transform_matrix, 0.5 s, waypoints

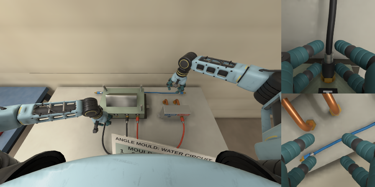R 513 -229 1013, -1 0 -100, 51 86 0, 35, tips 19 -25 131, 19 26 131, -19 26 131, -19 -26 131. L 314 229 916, 0 0 -100, -2 100 0, 13, tips 19 16 130, 19 -13 130, -19 -17 130, -19 18 130. Base. Head 0 56. Camera 125 0 1527, 56 0 -83, 0 -100 0
right matrix: -0.863 0.506 -0.006 0.513 0.506 0.863 0.003 -0.229 0.007 -0.001 -1.000 1.013; gripper: 0.035; thumb: 0.019 -0.025 0.131; index: 0.019 0.026 0.131; middle: -0.019 0.026 0.131; ring: -0.019 -0.026 0.131
left matrix: -1.000 -0.015 0.004 0.314 -0.015 1.000 -0.001 0.229 -0.004 -0.001 -1.000 0.916; gripper: 0.013; thumb: 0.019 0.016 0.130; index: 0.019 -0.013 0.130; middle: -0.019 -0.017 0.130; ring: -0.019 0.018 0.130
base: 0.000 0.000 0.000
head: 0.000 0.976

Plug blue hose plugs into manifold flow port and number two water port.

right matrix: -0.599 0.801 -0.004 0.541 0.801 0.599 0.005 -0.272 0.006 0.000 -1.000 0.995; middle: -0.019 0.025 0.131
left matrix: -0.999 -0.042 0.001 0.305 -0.042 0.999 0.000 0.240 -0.001 0.000 -1.000 0.947; gripper: 0.035; thumb: 0.019 0.025 0.131; index: 0.019 -0.026 0.131; middle: -0.019 -0.026 0.131; ring: -0.019 0.025 0.131
head: -0.001 0.974
